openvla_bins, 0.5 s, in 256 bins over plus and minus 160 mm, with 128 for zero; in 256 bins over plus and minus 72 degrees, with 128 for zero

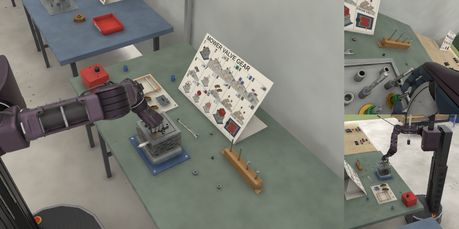R -63 59 1270, 0 71 70, 91 30 -29, 11, tips 14 23 91, 14 55 92, 5 37 57, -8 35 50, -18 34 46. Base. Camera 1080, 1 -71 -70

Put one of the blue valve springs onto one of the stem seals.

129 122 121 128 128 128 30 128 129 128 128 127 128 128 128 130 128 127 131 128 128 129 128 128 128
